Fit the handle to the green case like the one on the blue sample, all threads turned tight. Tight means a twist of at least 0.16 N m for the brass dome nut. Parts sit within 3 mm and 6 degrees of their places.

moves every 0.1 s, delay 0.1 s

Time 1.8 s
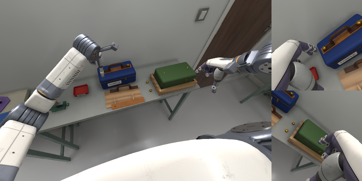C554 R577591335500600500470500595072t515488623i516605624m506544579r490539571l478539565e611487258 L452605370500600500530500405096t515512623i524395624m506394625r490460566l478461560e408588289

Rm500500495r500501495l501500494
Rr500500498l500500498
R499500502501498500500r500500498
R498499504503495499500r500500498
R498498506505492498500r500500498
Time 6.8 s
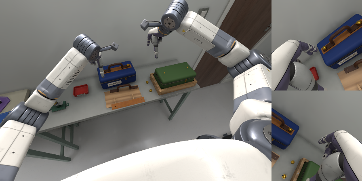C554 R523586386500600500470500595072t515488623i516605624m506544574r490540566l478539560e600565326 L452606370500600500530500405096t515512623i524395624m506394625r490460566l478461560e408588289

hold
R500502500 L500502500
R500507500e500507500 L500507500e500507500
R500515500e500515500 L500515500e500515500
R500522500e500521500 L500522500e500521500
R500527501e501523499 L500526501e500524499
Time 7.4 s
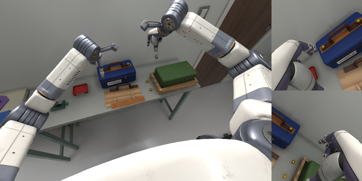C554 R523587386500600500470500595072t515488623i516605624m506544574r490540566l478539560e600565326 L452606370500600500530500405096t515512623i524395624m506394625r490460566l478461560e408589288

R500526500e501524499 L500526500e500524499
R500523500e500523500 L500523500e500523499
R500520500e500521500 L500520500e500521500
R500521500e500521500 L500521500e500521500
R500521500e500521500 L500521500e500521500
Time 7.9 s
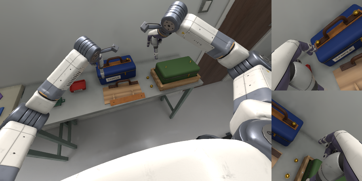C554 R523588386500600500470500595072t515488623i516605624m506544574r490540566l478539560e601565326 L452607370500600500530500405096t515512623i524395624m506394625r490460566l478461560e409589288

R500520500e500521500 L500520500e500520500
R500515500e499518501 L500515500e500518501
R500508500e499512502 L500508500e500512502
hold
hold
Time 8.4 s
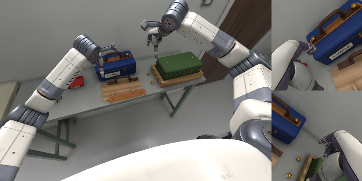C554 R523586386500600500470500595072t515488623i516605624m506544574r490540566l478539560e600564326 L452605370500600500530500405096t515512623i524395624m506394625r490460566l478461560e408588288

hold
hold
R500501500
L499501500
hold
L499500499 B500499500
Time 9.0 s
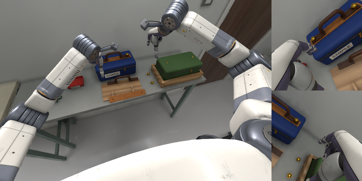C554 R523586386500600500470500595072t515488623i516605624m506544574r490540566l478539560e600565326 L452606370500600500530500405096t515512623i524395624m506394625r490460566l478461560e408588288

L498500499 B500498500
L498500500 B500497500
L498500500 B500497500
L496500499 B500497500
L495500498 B500496500
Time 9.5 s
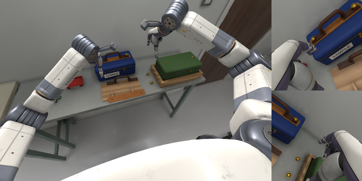C554 R523586386500600500470500595072t515488623i516605624m506544574r490540566l478539560e600565326 L451605370500600500530500405096t515512623i524395624m506394625r490460566l478461560e407589288

L495501498 B500495500
L496501499 B500495500
L495500499 B500494500
L494500498 B500494500
L493500498 B500493500
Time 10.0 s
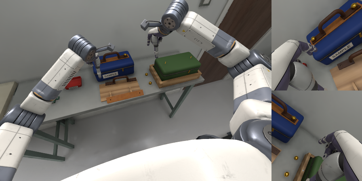C554 R523586386500600500470500595072t515488623i516605624m506544574r490540566l478539560e600565326 L448606369500600500530500405096t515512623i524395624m506394625r490460566l478461560e405589286

L493500498 B500493500
L492500498 B500492500
L492500497 B500492500
L491500497 B500491500
L491500497 B500491500
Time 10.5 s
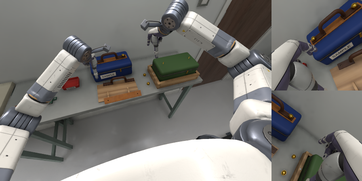C554 R523586386500600500470500595072t515488623i516605624m506544574r490540566l478539560e600565326 L443606368500600500530500405096t515512623i524395624m506394625r490460566l478461560e402589284

L491500497 B500490500
L490500497 B500490500
L489500497 B500490500
L489500497 B500489500
L488500496 B500488500
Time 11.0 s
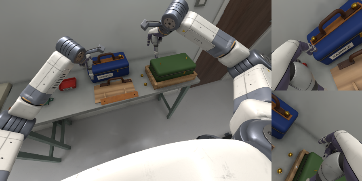C554 R523586386500600500470500595072t515488623i516605624m506544574r490540566l478539560e600565326 L438605366500600500530500405096t515512623i524395624m506394625r490460566l478461560e399590281

L488500496 B500488500
L488500496 B500488500
L487500496 B500488500
L486500496 B500487500
L487500496 B499486500
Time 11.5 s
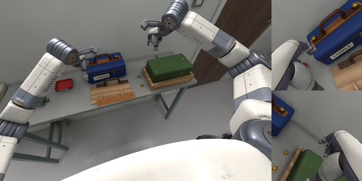C554 R523586386500600500470500595072t515488623i516605624m506544574r490540566l478539560e600565326 L431605364500600500530500405096t515512623i524395624m506394625r490460566l478461560e395590277

L487500496 B499486500
L487500495 B501486500
L485501496 B501485500
L484501497e489496491 B499485500
L484500495 B499485500
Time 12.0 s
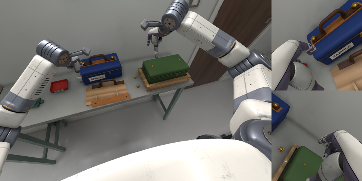C554 R523586386500600500470500595072t515488623i516605624m506544574r490540566l478539560e601565326 L424606361500600500530500405096t515512623i524395624m506394625r490460566l478461560e390589272

L485498494 B500485500
L484500495 B500484500
L484501496 B500484500
L484501495 B500484500
L484500495 B500484500
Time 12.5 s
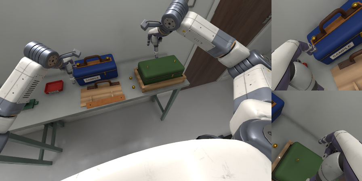C554 R523586386500600500470500595072t515488623i516605624m506544574r490540566l478539560e600565326 L415606359500600500530500405096t515512623i524395624m506394625r490460566l478461560e385589267

L483500494 B500483500
L483500495 B500483500
L483500495 B500483500
L483500495 B500483500
L483500495 B500483500
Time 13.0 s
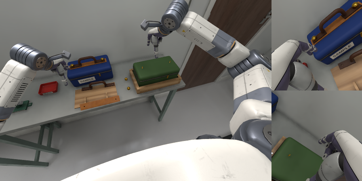C554 R523586386500600500470500595072t515488623i516605624m506544574r490540566l478539560e600565326 L406606356500600500530500405096t515512623i524395624m506394625r490460566l478461560e381588262

L483500495 B500483500
L482500494 B500482500
L482500494 B500482500
L483500495 B500483500
L482500495 B500482500
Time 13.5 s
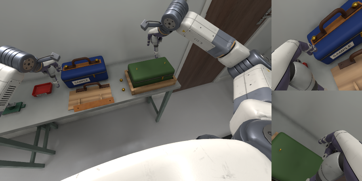C554 R523586386500600500470500595072t515488623i516605624m506544574r490540566l478539560e600565326 L397606353500600500530500405096t515512623i524395624m506394625r490460566l478461560e377587256

L482500494 B500482500
L482500494 B499482500
L482500495 B499483500
L483499494 B501483500
L482500495 B501482500
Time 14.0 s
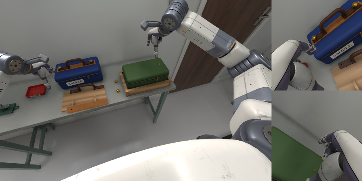C554 R523586386500600500470500595072t515488623i516605624m506544574r490540566l478539560e600565327 L387605350500600500530500405096t515512623i524395624m506394625r490460566l478461560e374585252

L482501496 B499482500
L483500494 B499483500
L484499493 B500483500
L483500495 B500483500
L482501496 B500483500
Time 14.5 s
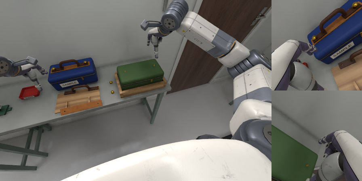C554 R523586386500600500470500595072t515488623i516605624m506544574r490540566l478539560e600565326 L378606347500600500530500405096t515512623i524395624m506394625r490460566l478461560e372584247

L483500495 B500484499
L484500494 B500483499
L484499494e495494492 B500483500
L484500495e495494493 B500484501
L484500496e496495493 B500485500
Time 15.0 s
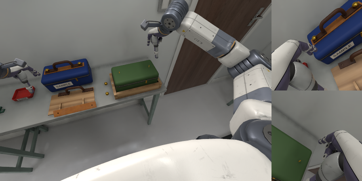C554 R523586386500600500470500595072t515488623i516605624m506544574r490540566l478539560e600565326 L369605344500600500530500405096t515512623i524395624m506394625r490460566l478461560e369581242

L483501496 B500484500
L484500495 B500484500
L485500495 B500485500
L486500495 B500485500
L485501495 B500485500
